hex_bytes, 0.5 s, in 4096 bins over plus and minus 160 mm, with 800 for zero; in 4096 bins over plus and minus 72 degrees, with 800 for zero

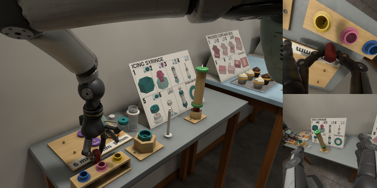R 574 174 924, -89 30 35, 39 10 91, 126, tips 0 -75 145, 23 74 147, 0 74 147, -23 74 147. L -140 489 592, 0 100 -1, -43 -1 -90, 20, tips 0 21 144, 23 -92 138, 0 -17 145, -23 -94 136. Base. Camera 545, 1 41 91, 100 -2 0

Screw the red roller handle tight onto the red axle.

8008008008008008000008008008008008008008008008008008008007FA8046B9800800800F4F80080080080087783D80080080080084882E800800800
